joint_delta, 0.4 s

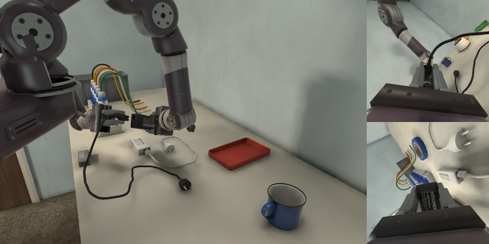R joints 52 44 66 63 -95 -66 -64, 413 -307 130, 69 59 -41, -50 -1 -86, 50. L joints -33 82 29 54 -78 -102 132, 308 -225 193, -40 -88 25, -50 -1 -87, 21. Torso joints 836. Camera -364 -538 465, 91 14 -38, 15 -99 -1

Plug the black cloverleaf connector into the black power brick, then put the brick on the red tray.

R502507496494491494500490 L500506496494504502505479
